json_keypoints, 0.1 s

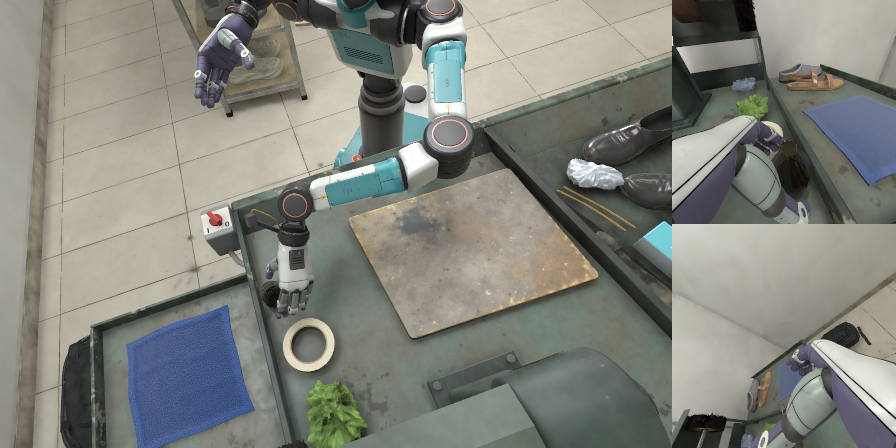R 549 -66 402, 74 67 -10, 60 -71 -38, 93, tips 15 -10 122, 21 103 119, 4 105 123, -13 105 119, -28 101 98. L 795 100 68, 37 -36 -85, -68 -73 1, 80, tips 15 -1 122, 21 -97 121, 4 -96 123, -12 -96 120, -28 -96 101. Camera 952 431 904, -38 -30 -87, -45 89 -11
{"right": {"points": [460.4, -146.6, 413.3, 514.8, -26.0, 423.4, 582.3, -106.0, 380.4], "thumb": [14.8, -9.7, 122.0], "index": [21.3, 103.4, 119.1], "middle": [3.9, 105.1, 122.9], "ring": [-12.6, 105.4, 119.5], "little": [-28.4, 101.5, 98.4]}, "left": {"points": [749.8, 143.9, 170.2, 760.6, 64.1, 68.2, 828.9, 136.9, 67.3], "thumb": [15.2, -1.4, 122.1], "index": [21.3, -96.6, 121.2], "middle": [4.1, -95.9, 123.0], "ring": [-12.5, -95.8, 119.6], "little": [-28.4, -96.5, 101.1]}}

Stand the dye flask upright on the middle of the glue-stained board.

{"right": {"points": [460.5, -146.4, 413.3, 514.8, -25.8, 423.4, 582.4, -105.6, 380.4]}, "left": {"points": [754.0, 139.6, 158.3, 768.5, 63.4, 56.3, 829.8, 128.9, 55.5], "thumb": [15.2, -7.5, 122.2], "index": [21.3, -91.3, 122.7], "middle": [4.1, -87.1, 123.0], "ring": [-12.5, -87.9, 119.6], "little": [-27.4, -93.2, 102.7]}}
